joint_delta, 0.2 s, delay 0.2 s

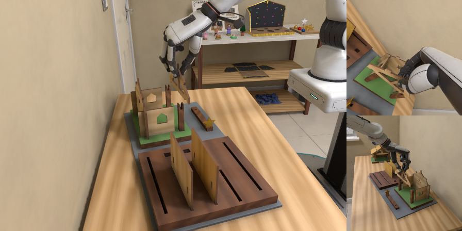R joints -17 15 102 -47 31 24, 714 128 227, 13 -25 -96, 98 17 8, 1, tips 21 55 176, 34 77 178, 9 77 178, -14 61 79, -31 60 72. Torso joints 482. Base. Camera 833 994 533, -10 -87 -48, -99 13 -4

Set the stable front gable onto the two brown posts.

R533514498516467481499t502514496i498493497m499493496r500500500l501500500 B500500500
